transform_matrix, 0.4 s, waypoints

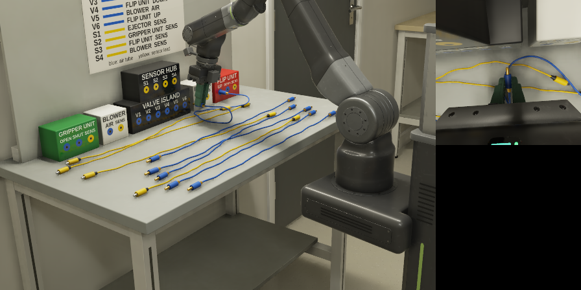R 686 8 57, 15 13 -98, 16 -98 -10, 12. Base. Camera -733 1213 589, 70 -63 -35, -68 -73 -4
matrix: 0.976 0.160 0.149 0.686 0.142 -0.982 0.128 0.008 0.167 -0.104 -0.981 0.057; gripper: 0.012
base: 0.000 0.000 0.000

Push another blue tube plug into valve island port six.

matrix: 0.976 0.151 0.156 0.713 0.131 -0.983 0.131 0.010 0.174 -0.107 -0.979 0.047; gripper: 0.000
